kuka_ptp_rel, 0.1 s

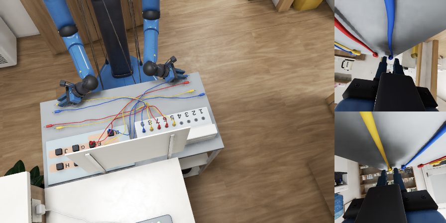R joints -12 -7 96 -54 -99 -82, 380 -333 25, 0 -82 -58, 100 0 0, 21. L joints -13 -10 98 -54 -101 -80, 358 331 24, -2 82 -58, -100 -2 0, 21. Torso joints 720. Base. Camera 1074 27 1248, -39 12 -91, 24 97 3

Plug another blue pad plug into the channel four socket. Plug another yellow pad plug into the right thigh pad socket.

R: PTP_REL {A1 0.23, A2 0.08, A3 -0.49, A4 0.02, A5 0.43, A6 0.21}
R: GRIP(0.0)
L: PTP_REL {A1 0.21, A2 0.06, A3 -0.45, A4 0.02, A5 0.40, A6 0.20}
L: GRIP(0.0)
